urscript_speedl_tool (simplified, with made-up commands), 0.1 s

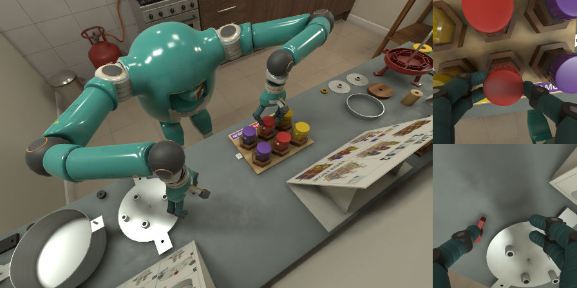R -119 561 202, 0 100 1, -39 1 -92, 62, tips 0 -40 145, 12 38 146, -12 39 147. L 164 569 502, 1 100 -4, -96 0 -29, 40, tips 0 28 145, 12 -29 146, -12 -29 146. Base. Camera 1464, -5 82 58, 100 6 0

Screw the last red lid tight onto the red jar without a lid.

right: speedl(in_tool([0.000, 0.000, 0.000, 0.00, 0.00, 0.00]), a=5)
right: rq_move(129)
right: set_thumb([0.000, 0.000, 0.000])
right: set_index([0.000, 0.000, 0.000])
right: set_middle([0.000, 0.000, 0.000])
left: speedl(in_tool([0.000, 0.000, 0.000, 0.00, 0.00, 0.00]), a=5)
left: rq_move(204)
left: set_thumb([0.000, 0.000, 0.000])
left: set_index([0.000, 0.000, 0.000])
left: set_middle([0.000, 0.000, 0.000])
set_base([0.000, 0.000, 0.00])
